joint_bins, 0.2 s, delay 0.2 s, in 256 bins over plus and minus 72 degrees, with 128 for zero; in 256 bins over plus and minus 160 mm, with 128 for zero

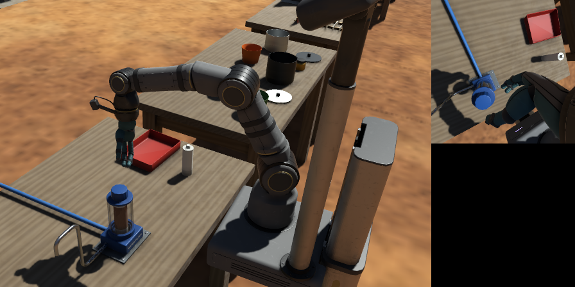R joints -23 22 -20 86 17 81 73, 465 121 262, -27 70 -66, 14 -65 -74, 62, tips 13 2 104, 18 77 105, 3 76 105. Torso joints 568. Base. Camera -116 993 1003, 28 -79 -55, -92 -38 7

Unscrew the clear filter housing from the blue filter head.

114 138 126 121 110 138 150 198 128 128 128 128 128 128 128 128 128 128 128 128 128
